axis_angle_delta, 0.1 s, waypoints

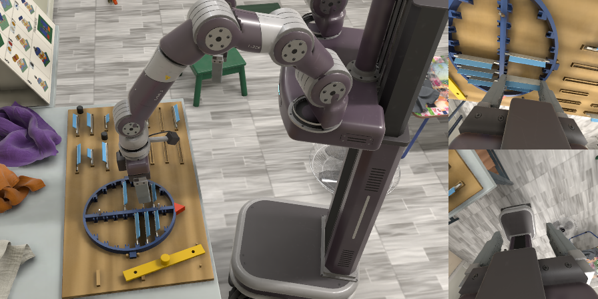R 332 -112 88, 0 0 -100, 0 -100 0, 94. L 448 353 57, -7 -3 -100, 31 -95 0, 69. Base. Camera 182 1196 1072, 6 -70 -71, -99 -14 5

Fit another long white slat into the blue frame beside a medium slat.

right position: 0.0 -0.1 0.0; rotation: 0.60 -0.80 -0.03 0.1
left position: -0.2 -0.1 -0.2; gripper: 6.1
base: 0.0 0.0 -0.1
